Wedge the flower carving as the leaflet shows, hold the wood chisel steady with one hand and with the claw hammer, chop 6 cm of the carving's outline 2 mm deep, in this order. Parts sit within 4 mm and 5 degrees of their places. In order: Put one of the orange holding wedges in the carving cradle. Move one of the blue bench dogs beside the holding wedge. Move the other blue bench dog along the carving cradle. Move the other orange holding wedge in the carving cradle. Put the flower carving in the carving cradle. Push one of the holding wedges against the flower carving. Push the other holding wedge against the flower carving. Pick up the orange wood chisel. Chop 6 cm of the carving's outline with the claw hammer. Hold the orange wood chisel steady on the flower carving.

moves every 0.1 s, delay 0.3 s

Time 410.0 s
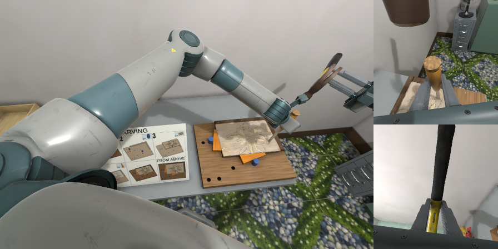C554 R632596378427495569494600501027e636607260 L614641354563571532547498412026e497558353

R492432497505499516500e498499504
R497539500497499486500e500495507
R504615501493499464500e499494508
R504556499496500483500
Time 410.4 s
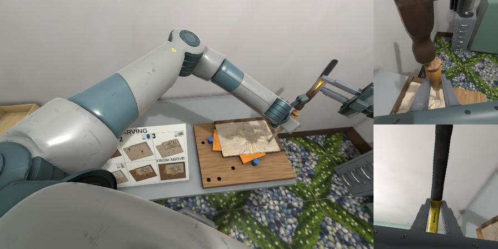C554 R631588378428487569484599502027e635608259 L614642354563571532547498412026e496558353

R500445495502500518500
R492405493506499526500
R492432497505499517500
R497539500498499487500
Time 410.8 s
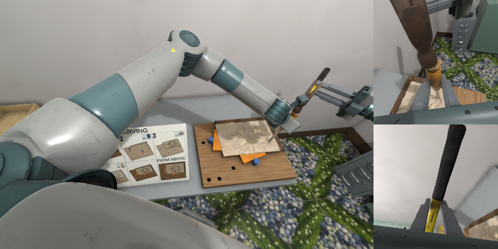C554 R633605378428500569498600498027e635608259 L614642354563571532547498412026e496558353

R504615502494499465500
R504556499497500483500
R500447495502500517500e498500503
R494418493505499521500
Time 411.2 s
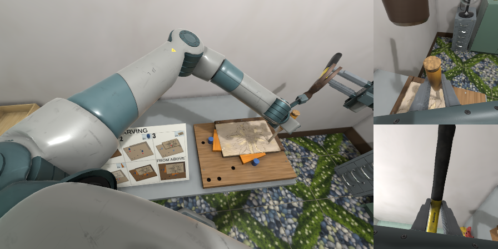C554 R632603379427500569501600501027e636607260 L614641354563571532547498412026e497558353

R495443497505499512500
R497483499502499502500
R498501501
hold
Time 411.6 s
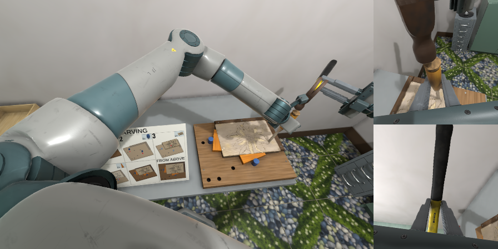C554 R632591378428490568487599501027e635608259 L614642354563571532547498412026e496558353

hold
R498497499499500502500
hold
R498493499499500503500 L498499499
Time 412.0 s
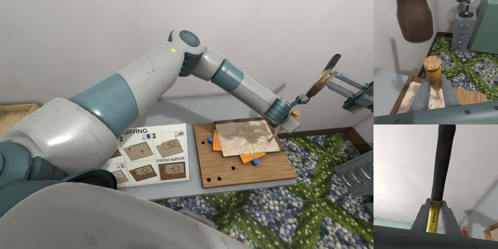C554 R632592378427490568489599503027e635607260 L614642354563571532547498412026e496558353

R498487499 L498496499
R500482494499502502500 L498491499
R503482483499504500500 L497484498500499500500
R506488470498508498500 L492479491501495500500
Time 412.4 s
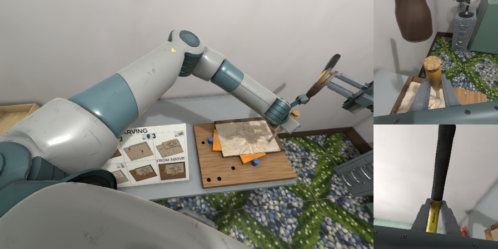C554 R632591378427490568488599502027e635607260 L614642354563571532547498412026e496558353

R508497457498510497500 L483479478501488499500e504496498
R510504449498512496500 L474480465502481498500e511501494
R511508445498513496500 L468481457502476497500e516505491
R511509446498513496500 L466483455503474496500e524507486
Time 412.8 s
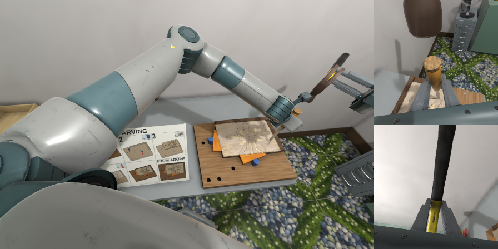C554 R634588369434494575492600501027e639611248 L611636350560571536553498415026e496556353

R510508449498512496500 L465484457503474496500e529509482
R508506457499509497500 L470486463502478497500
R505504468499507498500 L476489472502483498500
R502502480 L484493483501489499500
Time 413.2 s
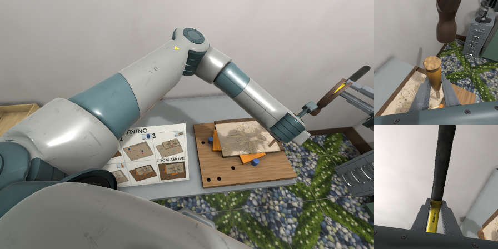C554 R638591355445498583497600500027e642617224 L603632339552568551571498430026e502557350

L491496491
hold
hold
hold
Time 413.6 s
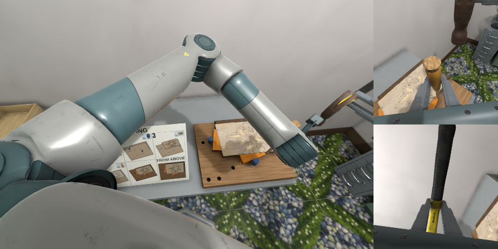C554 R640593347450500587500600500027e642617213 L597629332545567560581498442026e507558347

hold
hold
hold
L499499499
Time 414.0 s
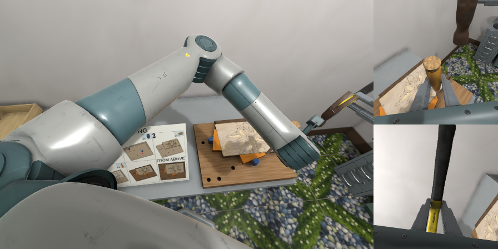C554 R640593347450500587500600500027e642617213 L597629331544567560581498442026e508558347

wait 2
B502499504
B507496516
B514493532
B522489548
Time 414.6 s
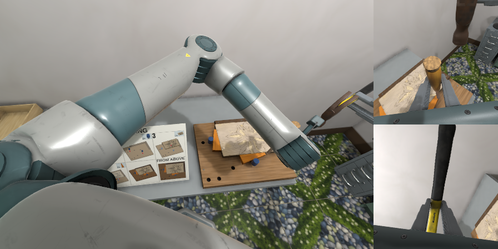C554 R640593347450500587500600500027e643617213 L597629331544567560581498442026e508559347

L499501502 B528487560
B531485569
B532485572
B531485569
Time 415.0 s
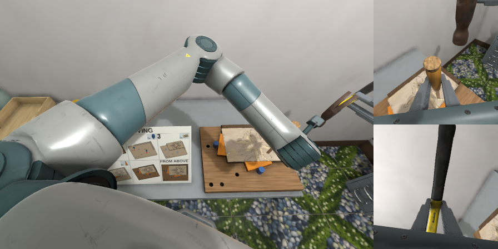C554 R641593347450500586500600500027e643617214 L597629332544567560581498442026e508559348

B528487562
B523489551
B516492537
B508496519
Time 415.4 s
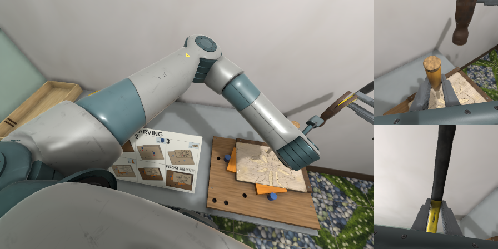C554 R640593347450500586500600500027e641617209 L596629331544567560581498442026e509559345

hold
hold
hold
hold
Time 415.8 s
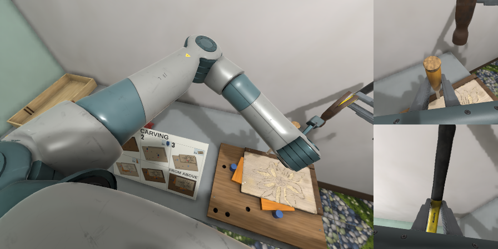C554 R640593346450500586500600500027e642617212 L596629330545567560581498442026e507559346

hold
hold
hold
hold
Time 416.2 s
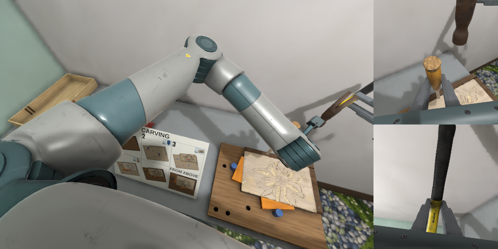C554 R640593347450500586500600500027e642617213 L597629331544567560581498442026e508559346

R498499500498502501500 L495499502498498498500
R499502503495504501500 L491500508495496496500
R499508507489507501500 L484503518489491493500
R499512509484510501500 L477504526484487489500
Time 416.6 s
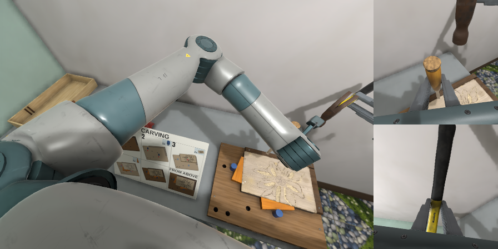C554 R640593347451501587500600499027e643617213 L596629332544567560582497443026e508559347

R500516510480513501500 L472505532480483486500
R500518510479514501500 L469506535479482485500e443522525
R500518509478515501500e523461500 L468506536478481485500
R501518509478515501500 L469506536477481485500
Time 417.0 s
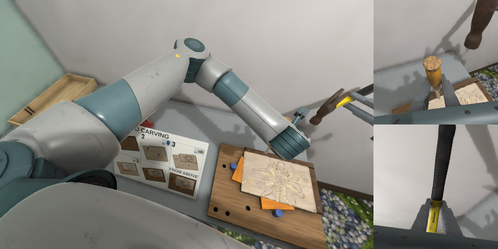C554 R641597350460514590500599485027e648610209 L591631338544571555587481454026e496564353

R501519509478515501500 L469505536477480485500
R500520509479514501500 L469504537477480485500
R497521509481513501500 L468503537477479486500e441519509
R494523510483512501500 L468502537477479487500e445516506
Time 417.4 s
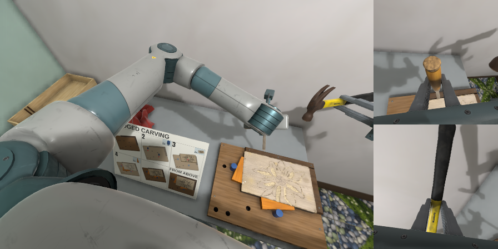C554 R641604353475536590496592462027e654598210 L582633349546576546589458481026e477571359

R489525511485510501500 L468501536477479488500e448512504
R486528511488508501500 L468500536477478488500e450511502
R482531512490506501500 L468499536476478489500
R479534512492504502500 L468499537476478489500
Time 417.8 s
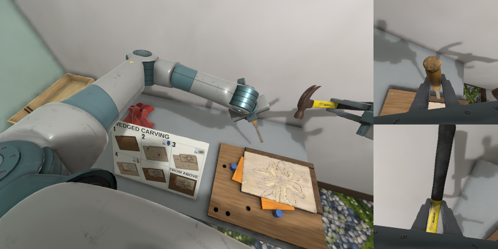C554 R640614357489556582490582443027e655598218 L571635362548580536581444517026e459577361

R476535513494503502500 L468502536476479490500
R474536514495502502500 L467506537477479491500
R474538514495502502500 L465513536477479492500e464509495
R474538514496501502500 L463519536478479493500
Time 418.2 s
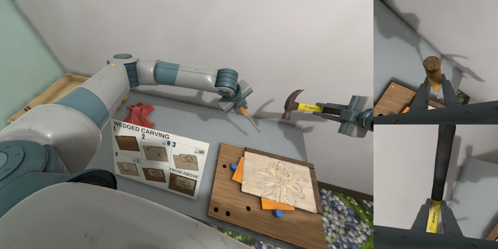C554 R634625361493563577487576436027e651603227 L561635374550582526566444550026e444580361

R474538514496501502500 L461526535478479494500
R474538513496501502500 L459532535479480495500
R474537513495502502500 L458538535479481496500
R474537513495502502500 L457543535479481496500
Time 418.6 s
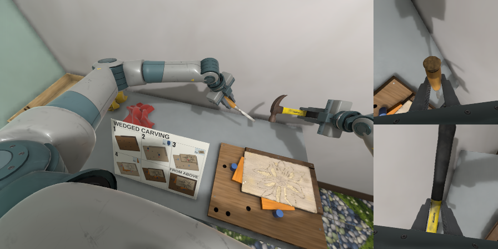C554 R628636366494567574486573433027e645610233 L552641384552584518550453573026e432583359

R474537514496502502500 L456545535479481496500
R474537514496501502500e477517523 L456546535480480497500
R474538513496501502500e477516522 L457546535480481497500
R475537513496501502500e477514523 L458545534481481497500
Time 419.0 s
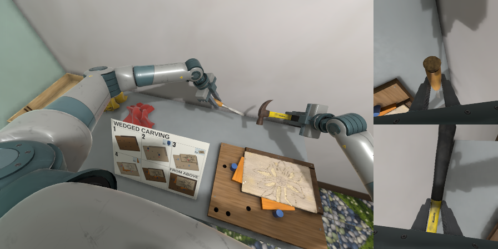C554 R620649370495571570484569429027e638617240 L539654395553585509531471591026e425589355

R475537513496502502500e475514523 L464545529483483497500
R474537513496502502500e474513524 L472544524486486498500
R475536513496502502500e474512524 L486541514491491499500
R477533512496501502500e476511522 L497537506
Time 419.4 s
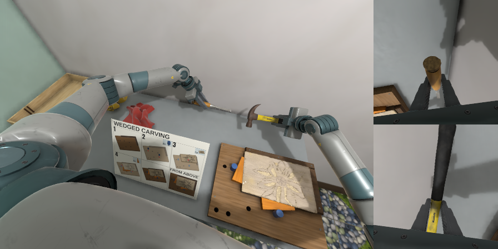C554 R612664375496575566482564425027e631622247 L524671407555583501508494599026e423595352

R482525509497501502500e481508518 L503529501
R487517506e486505513 L504520499
R492508502e492502508
R496502500500500502500e496501505
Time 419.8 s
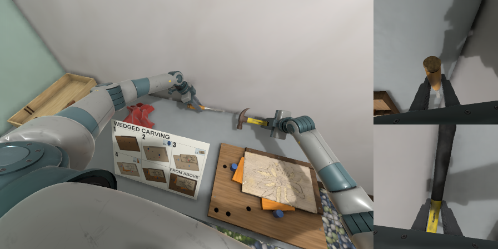C554 R605675379497579562481560423027e623625253 L523683410556583498503500600026e429601350

Re498500503
hold
hold
R499497498501500501500
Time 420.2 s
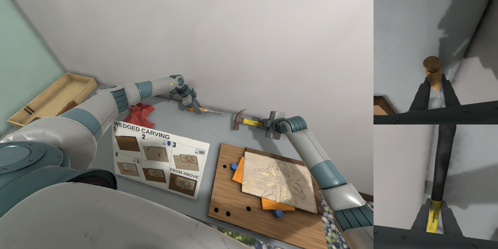C554 R604677380497579561480560422027e621626255 L523684410555583499503500600026e431602350

hold
hold
hold
hold
hold
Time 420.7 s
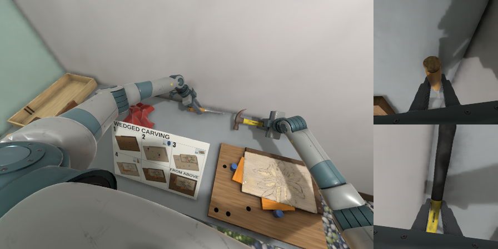C554 R603677380497579561481560422027e621626254 L523685410555583499503500600026e431602350

R501497499 L500498499
hold
hold
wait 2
R499499497499501502500
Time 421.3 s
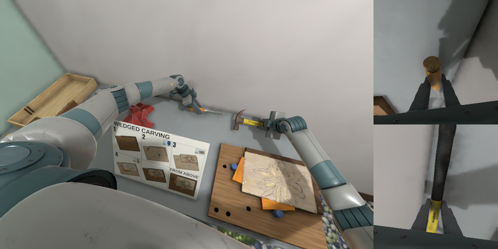C554 R604677380497579561481560422027e621626254 L523685410555583499503500600026e431602350

R499501496497502502500
R499504494492503503500 L500499498
R498507493487505503500 L500500498
R499510491483506504500 L500502499
R498511491482507504500 L500503499
R498511491481507504500 L500504499
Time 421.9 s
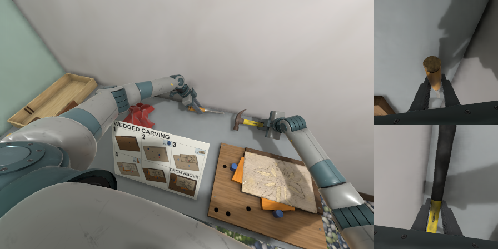C554 R604679379498583555478554419027e620625257 L523685410555583499503500600026e431602350

R498511491481506503500 L500505498
R498509491482506503500 L500505498
R498508492482506503500 L500505498
R498507493483507503500 L500505498
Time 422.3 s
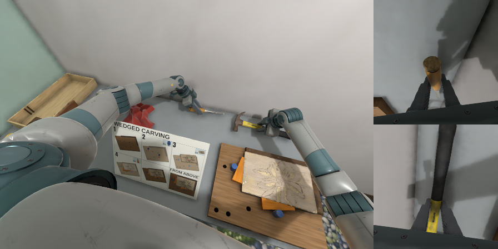C554 R604683377499592539471537412027e616622267 L523686410555583499503500600026e432603349

R498507494483506503500 L500504498500500500500
R498506494484506503500 L499504499
R499506494486506501500 L499502499
R499505494489505500500
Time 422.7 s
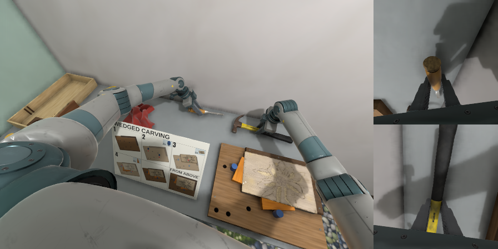C554 R603687375499598519465518408027e611616278 L523688410556583499503500600026e433604349

R499504495492503499500 L500500499
hold
R499503498498501497531 L500499499500500500510
L500499498500500501507
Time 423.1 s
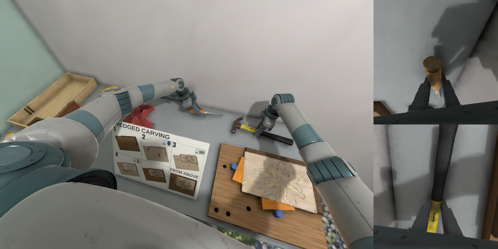C554 R603689373497600502459501409027e605611287 L523690410556583499503500600026e434605349

R500501498
hold
L500498499
hold
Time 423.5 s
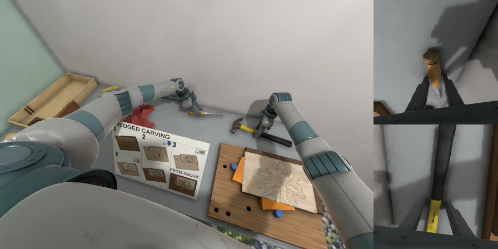C554 R603690373499600501458500409058e603610288 L523690410555583498503500600033e434605349

L500498499500500500517
hold
hold
hold
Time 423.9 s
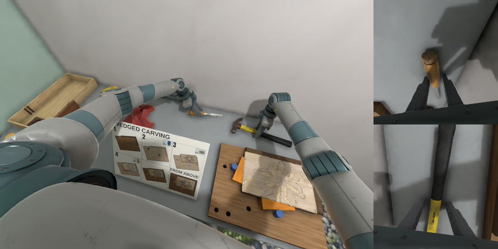C554 R603690373499600501458500409058e604610288 L523690410555583498503500600035e434605349

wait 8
R501495499 L500495498
R501490499 L500492498
R501480498 L500484499
R500470497 L500477499
R501460492 L497468499
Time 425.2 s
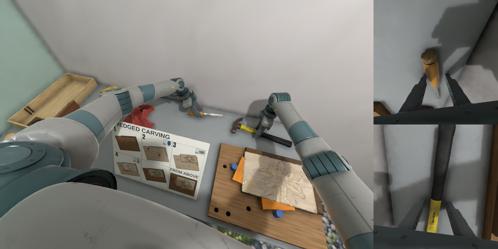C554 R603690373500600501458500409058e604610288 L523690410555583498503500600050e434604349

R503452485 L494461498
R505446477 L490454499
R507443472 L487449499
R508442470e535485484 L486450499
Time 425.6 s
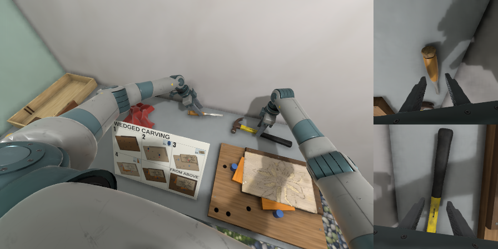C554 R603681372500600501458501409058e609609285 L523683410555583498503500600050e429601350

R507445471e537478486 L488454499
R506455476e533474490 L491465498
R504468481e523479494 L494475499
R503481488 L496486499
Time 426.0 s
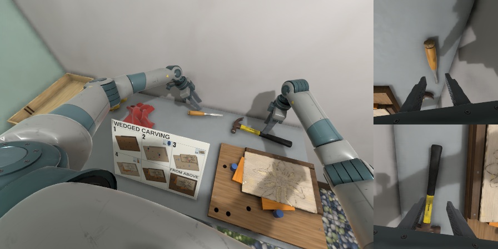C554 R606661364500600502458502409058e620606279 L518666410555583499503500600050e421593352

L498493499
hold
hold
hold
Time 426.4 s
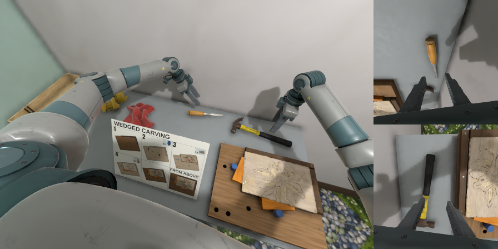C554 R607653360500600501458501409058e627601277 L517660410555583499503500600050e419590353

hold
hold
hold
hold
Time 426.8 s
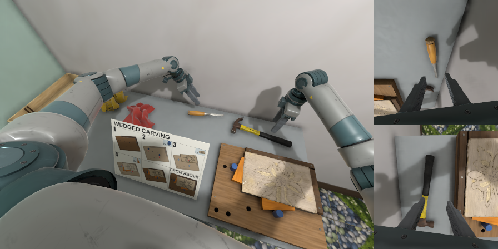C554 R607653359500600501458500409058e627601277 L517660410555583498503500600050e419590352

hold
hold
hold
hold
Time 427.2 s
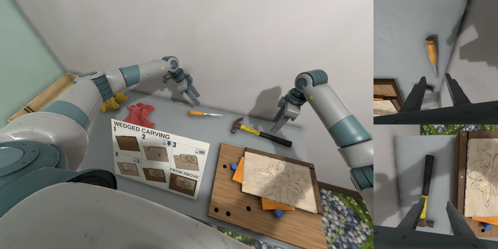C554 R607653359499600501458500409058e627601277 L517660410555583498503500600050e419590352

done
